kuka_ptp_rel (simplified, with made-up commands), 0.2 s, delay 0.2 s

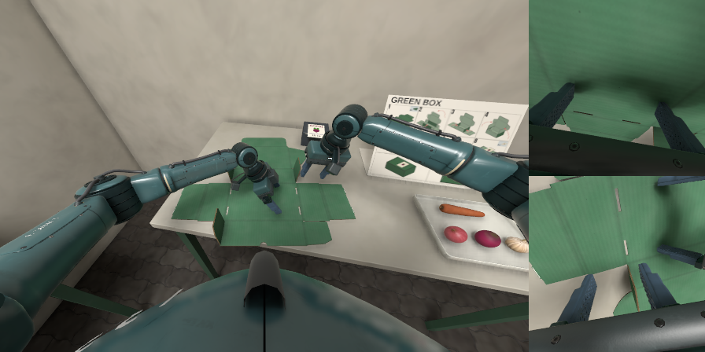R joints 75 42 -77 97 77 -80 52, 518 -157 107, 18 17 -97, -3 99 17, 56. L joints 65 17 -79 77 83 -63 -36, 494 -43 18, 0 -48 -88, 100 -1 0, 106. Torso joints 373. Base. Head 0 45. Camera 108 1 503, 71 0 -71, 0 -100 0

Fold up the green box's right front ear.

R: PTP_REL {A1 -2.36, A2 3.59, A3 -0.84, A4 6.37, A5 1.25, A6 -1.42, A7 0.67}
L: GRIP(106.1)
